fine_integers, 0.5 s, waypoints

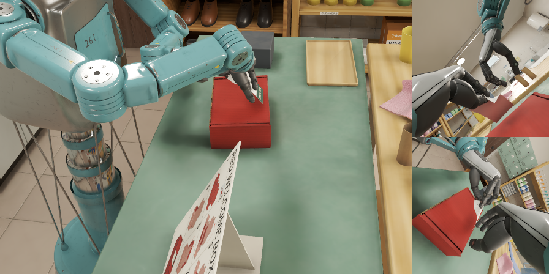R 547 -55 1019, 26 10 -96, -21 98 5, 31, tips 15 24 124, 21 70 126, 4 70 125. L 495 18 1028, 81 11 -57, -57 -2 -82, 0, tips 15 -40 124, 25 -45 124, 4 -50 125. Base. Camera 752 -1055 1690, -25 75 -62, 96 26 -7
54696,-5506,101948,-3002,28462,1103,3116,1482,2378,12422,2088,6989,12552,414,6998,12519,49496,1829,102825,-16818,15546,-7661,0,1524,-4035,12357,2484,-4457,12378,435,-5038,12508,0,0,0

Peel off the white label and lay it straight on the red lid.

54687,-5504,101913,-2946,28504,1108,3114,1462,2371,12438,2085,6945,12535,416,7019,12526,49131,1790,102151,-16614,15424,-6714,57,2228,-5217,11949,1920,-3557,11942,438,-4616,12296,-5,36,-3
